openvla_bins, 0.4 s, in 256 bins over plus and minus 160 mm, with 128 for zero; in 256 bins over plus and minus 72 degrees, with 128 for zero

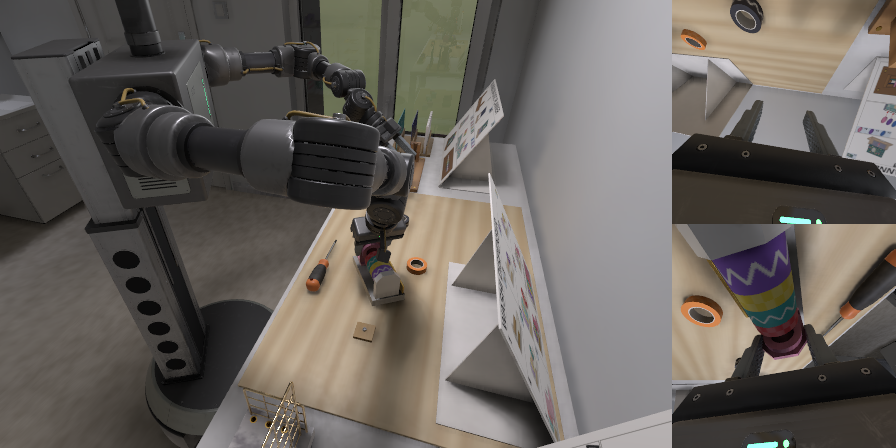R 85 58 881, -8 51 86, -97 15 -18, 55. L 206 -192 1055, 69 73 -1, 54 -50 68, 57. Base. Camera 641, -2 -81 -59

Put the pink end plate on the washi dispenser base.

131 135 125 128 127 127 104 128 128 128 128 128 128 132 128 128 128
